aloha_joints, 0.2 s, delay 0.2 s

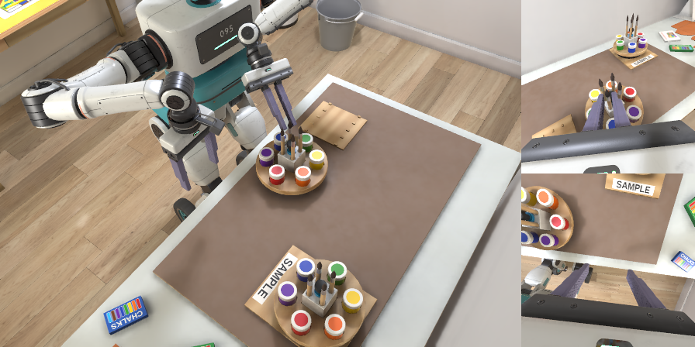R joints 136 64 -117 111 -67 98 -145, 390 -320 962, 0 0 -100, 14 -99 0, 90. L joints 122 9 -106 131 -123 78 -64, 420 -42 936, 75 -23 -63, -28 -96 1, 18. Torso joints 245. Base. Camera 1003 -636 1790, -47 39 -79, 70 72 -6
[2.132, 0.166, -1.847, 2.294, -2.149, 1.353, -1.121, 0.14, 2.369, 1.113, -2.038, 1.929, -1.168, 1.705, -2.525, 0.70, 0.245, 0.000, 0.000, 0.000]

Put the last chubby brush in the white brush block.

[2.245, 0.345, -1.679, 2.157, -1.717, 1.301, -1.524, 0.46, 2.367, 1.112, -2.039, 1.930, -1.170, 1.703, -2.524, 0.70, 0.246, 0.000, 0.000, 0.000]
